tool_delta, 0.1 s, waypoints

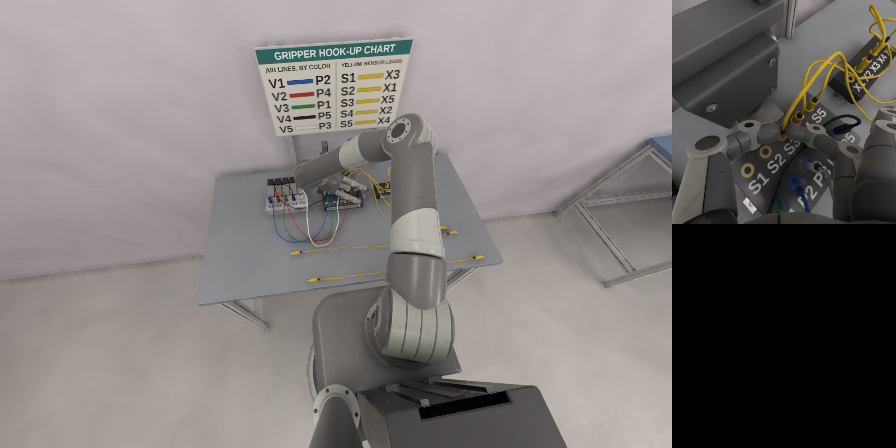R 25 839 725, 46 73 51, 76 -4 -64, 5, tips 0 -17 158, 30 122 160, 0 12 161, -30 126 155. Base. Camera 1762, 0 86 52, 100 0 0

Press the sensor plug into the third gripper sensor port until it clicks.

R495500504500500500495t500513493i500505495m500479487r500500500 B500500500
